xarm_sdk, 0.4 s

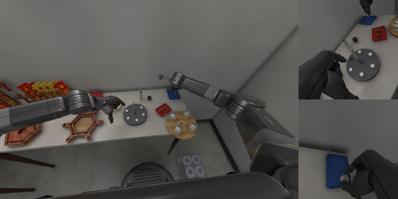R 601 -245 78, 0 0 -100, 86 -51 0, 6, tips 15 31 124, 16 59 125, 7 45 63, -10 42 56, -22 41 51. L 397 128 166, -6 -11 -99, -87 49 0, 72, tips 15 12 123, 15 -106 124, 6 -44 75, -10 -40 66, -22 -39 60. Base. Head -6 50. Camera 73 -8 654, 63 -6 -78, -10 -99 0
right.set_servo_cartesian([600.8, -245.3, 77.8, 179.8, 0.1, 59.3])
right.set_gripper_position(52)
right.move_thumb(15.3, 30.7, 123.9)
right.move_index(15.8, 58.6, 125.0)
right.move_middle(6.8, 44.6, 62.7)
right.move_ring(-10.1, 41.8, 56.5)
right.move_little(-21.8, 41.4, 51.1)
left.set_servo_cartesian([397.2, 128.2, 165.7, -180.0, -7.5, -119.3])
left.set_gripper_position(640)
left.move_thumb(15.3, 12.4, 122.9)
left.move_index(15.0, -105.7, 123.7)
left.move_middle(6.5, -43.9, 74.5)
left.move_ring(-10.1, -40.1, 66.1)
left.move_little(-21.6, -38.7, 59.9)
base.move(0.0, 0.0, 0.0)
head.move(-5.7, 50.2)

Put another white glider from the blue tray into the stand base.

right.set_servo_cartesian([586.8, -182.1, 91.5, 179.9, -0.1, 76.3])
right.set_gripper_position(0)
right.move_thumb(16.1, 41.5, 120.8)
right.move_index(17.1, 48.7, 121.5)
right.move_middle(6.8, 45.0, 62.4)
right.move_ring(-10.5, 41.7, 56.9)
right.move_little(-21.6, 41.8, 50.6)
left.set_servo_cartesian([375.9, 47.4, 133.3, -179.9, -14.2, -104.3])
left.move_thumb(15.1, 12.0, 123.3)
left.move_index(15.3, -105.0, 123.9)
left.move_middle(6.5, -43.9, 74.6)
left.move_little(-21.3, -38.7, 60.0)
head.move(-5.7, 50.1)
